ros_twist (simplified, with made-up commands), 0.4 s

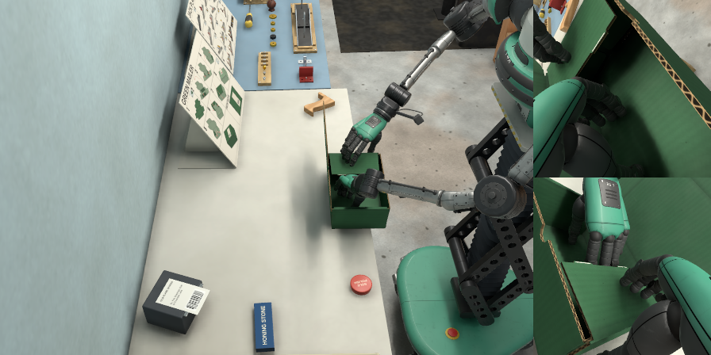R 416 -106 877, 29 16 -94, 66 68 32, 82, tips 15 -1 125, 21 96 125, 4 96 125, -12 95 121, -27 93 108. L 461 32 818, 28 -2 -96, 3 100 -2, 59, tips 13 -11 124, 20 -83 124, 4 -87 125, -12 -87 122, -28 -89 109. Base. Camera 661 1236 2085, 2 -72 -69, -100 0 -4

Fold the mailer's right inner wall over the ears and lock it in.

right_twist: {linear: {x: 0.057, y: -0.003, z: -0.007}, angular: {x: -0.71, y: -0.45, z: 1.03}}
right_gripper: {position: 0.048}
right_thumb: {thumb_x: 0.000, thumb_y: 0.035, thumb_z: 0.000}
right_index: {index_x: -0.001, index_y: -0.040, index_z: 0.000}
right_middle: {middle_x: -0.001, middle_y: -0.037, middle_z: 0.000}
right_ring: {ring_x: 0.000, ring_y: -0.032, ring_z: 0.000}
right_little: {little_x: 0.001, little_y: -0.031, little_z: 0.003}
left_twist: {linear: {x: 0.000, y: 0.000, z: 0.000}, angular: {x: 0.00, y: 0.00, z: 0.00}}
left_gripper: {position: 0.063}
left_thumb: {thumb_x: 0.000, thumb_y: 0.000, thumb_z: 0.000}
left_index: {index_x: 0.000, index_y: 0.000, index_z: 0.000}
left_middle: {middle_x: 0.000, middle_y: 0.000, middle_z: 0.000}
left_ring: {ring_x: 0.000, ring_y: 0.000, ring_z: 0.000}
left_little: {little_x: 0.000, little_y: 0.000, little_z: 0.000}
cmd_vel: {linear: {x: 0.000, y: 0.000}, angular: {z: 0.000}}
